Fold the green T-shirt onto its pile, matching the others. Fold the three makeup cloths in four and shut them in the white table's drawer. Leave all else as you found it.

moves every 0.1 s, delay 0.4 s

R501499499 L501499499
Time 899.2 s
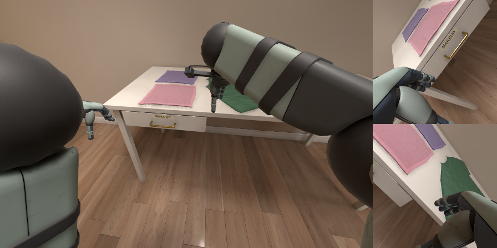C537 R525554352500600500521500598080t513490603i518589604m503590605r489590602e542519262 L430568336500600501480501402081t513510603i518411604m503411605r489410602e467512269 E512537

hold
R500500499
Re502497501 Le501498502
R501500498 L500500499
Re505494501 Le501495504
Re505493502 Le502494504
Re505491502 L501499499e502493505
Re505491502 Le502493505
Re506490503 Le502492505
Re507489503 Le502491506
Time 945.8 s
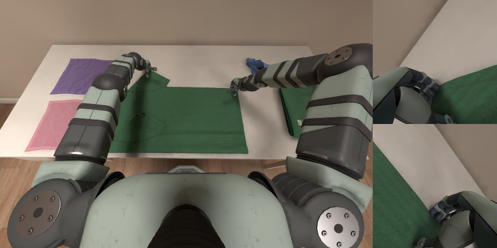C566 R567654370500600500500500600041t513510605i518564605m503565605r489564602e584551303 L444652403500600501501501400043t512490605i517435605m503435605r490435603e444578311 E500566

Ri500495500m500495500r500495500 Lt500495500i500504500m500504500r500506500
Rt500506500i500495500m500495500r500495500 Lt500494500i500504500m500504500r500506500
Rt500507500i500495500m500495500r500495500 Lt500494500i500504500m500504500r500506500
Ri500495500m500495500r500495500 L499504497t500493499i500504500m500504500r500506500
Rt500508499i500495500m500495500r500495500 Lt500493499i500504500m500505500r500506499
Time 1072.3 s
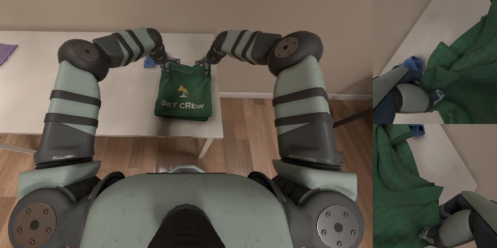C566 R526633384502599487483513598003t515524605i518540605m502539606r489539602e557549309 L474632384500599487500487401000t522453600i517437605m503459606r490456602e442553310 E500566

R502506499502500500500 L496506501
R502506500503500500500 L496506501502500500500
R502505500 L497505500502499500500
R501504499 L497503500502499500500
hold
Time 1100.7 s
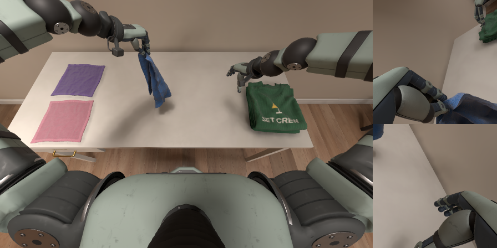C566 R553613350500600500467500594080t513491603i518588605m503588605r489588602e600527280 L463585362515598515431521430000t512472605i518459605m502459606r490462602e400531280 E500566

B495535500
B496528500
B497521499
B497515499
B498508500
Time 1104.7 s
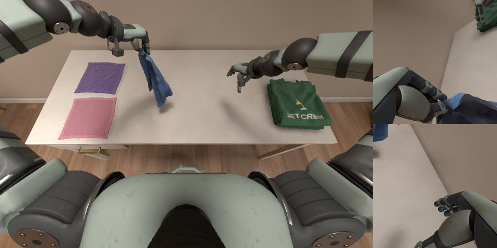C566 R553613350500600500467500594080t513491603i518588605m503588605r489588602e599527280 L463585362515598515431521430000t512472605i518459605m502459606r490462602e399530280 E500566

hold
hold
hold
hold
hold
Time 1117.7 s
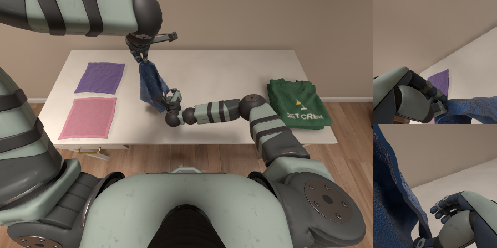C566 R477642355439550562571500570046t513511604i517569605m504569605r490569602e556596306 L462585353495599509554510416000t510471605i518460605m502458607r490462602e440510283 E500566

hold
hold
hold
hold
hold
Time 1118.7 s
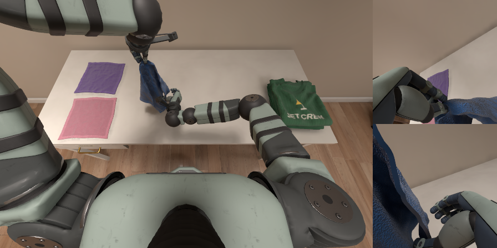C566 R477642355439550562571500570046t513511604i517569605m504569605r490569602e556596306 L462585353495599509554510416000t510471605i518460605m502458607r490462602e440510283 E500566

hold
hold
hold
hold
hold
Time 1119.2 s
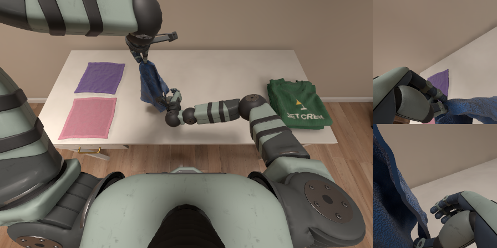C566 R477642355439550562571500570046t513511604i517569605m504569605r490569602e556596306 L462585353495599509554510416000t510471605i518460605m502458607r490462602e440510283 E500566

hold
hold
hold
hold
hold
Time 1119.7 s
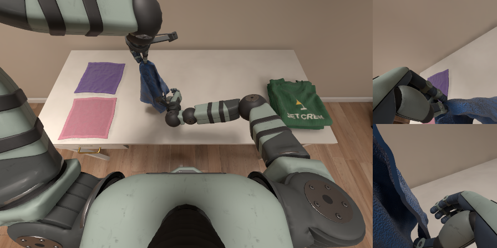C566 R477642355439550562571500570046t513511604i517569605m504569605r490569602e556596306 L462585353495599509554510416000t510471605i518460605m502458607r490462602e440510283 E500566

hold
hold
hold
Rt500501500
Rt500504500i500496500m500496500r500496500
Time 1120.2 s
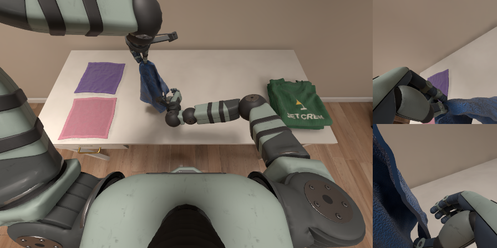C566 R477642355439550562571500570046t513511604i517569605m504569605r490569602e556596306 L462585353495599509554510416000t510471605i518460605m502458607r490462602e440510283 E500566

Rt500505500i500495500m500495500r500495500
Ri500495500m500495500r500495500
Rt500504500i500495500m500495500r500495500
Rt500503500i500495500m500495500r500495500
Rt500503500i500495500m500495500r500495500
Rt500503500i500495500m500495500r500495500
Rt500503500i500495500m500495500r500495500
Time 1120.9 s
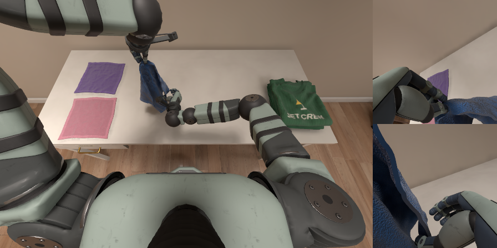C566 R477642355439550562571500570035t513515604i517564605m504564605r490564602e556596306 L462585353495599509554510416000t510471605i518460605m502458607r490462602e440510283 E500566

Rt500503500i500495500m500495500r500495500
Rt500503500i500495500m500495500r500495500
Rt499504500i500495500m500495500r500495500
Ri500495500m500495500r500495500
Rt500504500i500495500m500495500r500495500
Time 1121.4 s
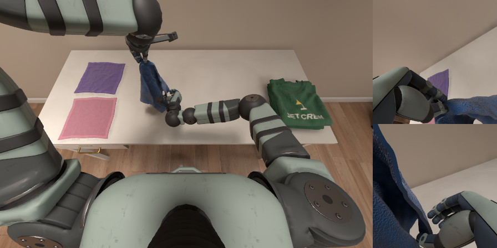C566 R477642355439550562571500570024t513519604i517556605m504556605r490556602e556596306 L462585353495599509554510416000t510471605i518460605m502458607r490462602e440510283 E500566

Rt500504500i500495500m500495500r500495500
Rt500504500i500495500m500495500r500495500
Rt500504500i500495500m500495500r500495500
Rt500504500i500494500m500495500r500495500
Rt500504500i500494499m500495500r500495500
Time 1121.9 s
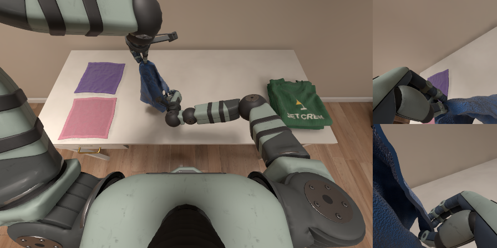C566 R477642355439550562571500570011t513524604i517549605m504548605r490549602e556596306 L462585353495599509554510416000t510471605i518460605m502458607r490462602e440510283 E500566

Rt500505500i500494499m500495500r500495500
Rt500505500m500495500r500495500
Rt500507499
Rt501511497i499494498m500496498
Rt503524491i498487494m501492495
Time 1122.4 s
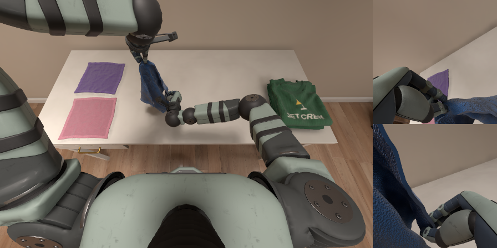C566 R477642355439550562571500570002t512528605i518543606m504542606r489541602e556596306 L462585353495599509554510416000t510471605i518460605m502458607r490462602e440510283 E500566

Rt505535483i497480490m501489493
Rt505536481i497479489m501488493
hold
hold
Rt505536481m501488493
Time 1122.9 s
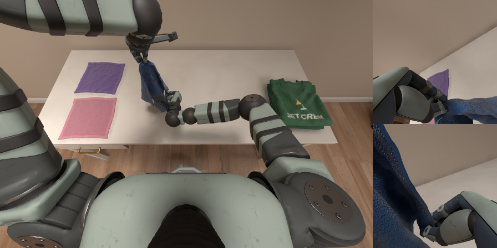C566 R477642355439550562571500570000t513529605i519541605m504541606r489538602e556596306 L462585353495599509554510416000t510471605i518460605m502458607r490462602e440510283 E500566

hold
hold
hold
hold
hold
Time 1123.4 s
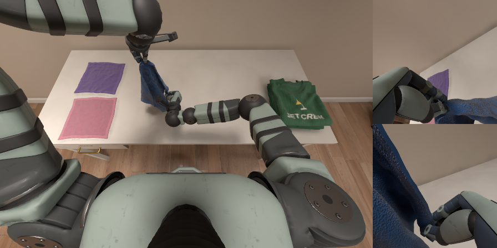C566 R477642355439550562571500570000t512530605i518540605m503540606r489538602e556596306 L462585353495599509554510416000t510471605i518460605m502458607r490462602e440510283 E500566

hold
hold
hold
hold
hold
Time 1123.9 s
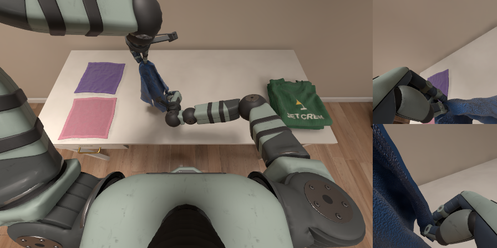C566 R477642355439550562571500570000t512530605i518541605m503540606r489538602e556596306 L462585353495599509554510416000t510471605i518460605m502458607r490462602e440510283 E500566

hold
hold
hold
hold
hold
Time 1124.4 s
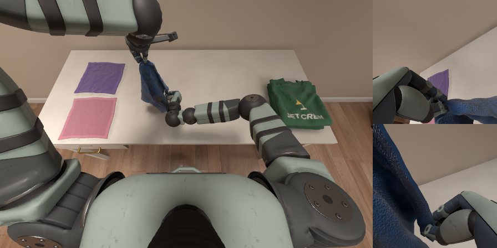C566 R477642355439550562571500570000t512530605i518541605m503540606r489538602e556596306 L462585353495599509554510416000t510471605i518460605m502458607r490462602e440510283 E500566

hold
hold
hold
hold
hold
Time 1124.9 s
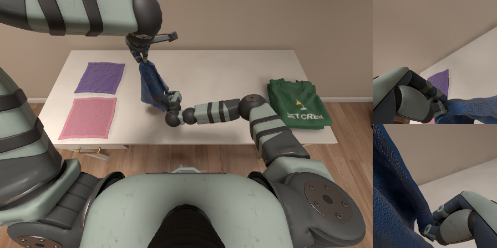C566 R477642355439550562571500570000t512530605i518541605m503540606r489538602e556596306 L462585353495599509554510416000t510471605i518460605m502458607r490462602e440510283 E500566

Re498495502
hold
Re495492504
hold
Re491492503
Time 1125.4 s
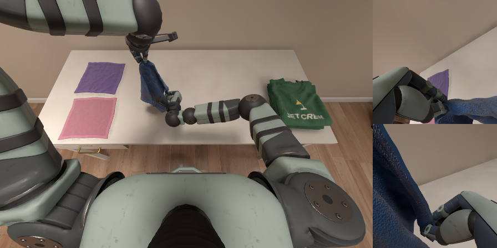C566 R477642355439550562571500570000t512530605i518541605m503540606r489538602e556595307 L462585353495599509554510416000t510471605i518460605m502458607r490462602e440510283 E500566

Re488491503
Re487490503
Re487491502
R500500498e484490502
Re481487503
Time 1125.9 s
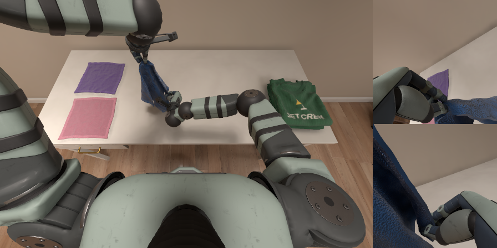C566 R477642355439550562571500570000t512530605i518541605m503540606r489538602e552591308 L462585353495599509554510416000t510471605i518460605m502458607r490462602e440510283 E500566

R500500499500500500500e481485502
R500499499e479483501
Re476481500
Re475480498
R502498498500500499500e477479498
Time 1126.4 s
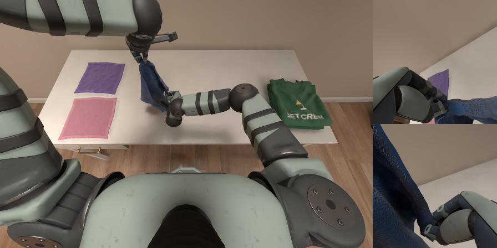C566 R476642355439550561571500571000t512530605i518541605m503540606r489538602e543585309 L462585353495599509554510416000t510471605i518460605m502458607r490462602e440510283 E500566

R506496497499498498500e492481500 L501498496500502500500
R510493495498496496500e506483503 L501496494500504500500
R516490493497495493500 L502495493499505500500
R519488492497493491500 L502496492499506500500
R519487492497492490500 L501496491499506500500
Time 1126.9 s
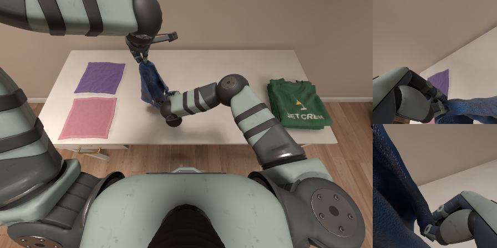C566 R478642355439551560570499572000t512530605i518541605m503540606r489538602e534575309 L462585353495599509553510416000t510471605i518460605m502458607r490462602e440510283 E500566

R520486492497492490500e514467501 L500497491499506500500
R520486492497492490500e514466499 L500499491499506500500
R520486492497492490500 L499499491499507499500
R520486492497492491500 L499500491499507499500
R520485492497492491500 L500501492499506500500
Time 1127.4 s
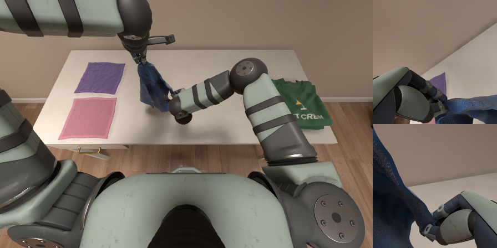C566 R487636351441564550559493580000t512530605i518541605m503540606r489538602e541561311 L462583349496600508543509410000t510471605i518460605m502458607r490462602e434508279 E500566

R520484491497492490500 L500502492499506500500
R520485491497492490500 L500502491499507500500
R519485492496492491500 L500503491499507500500
R519484492496492491500 L500504491499506500500
R519484492497492490500 L501506492499506499500
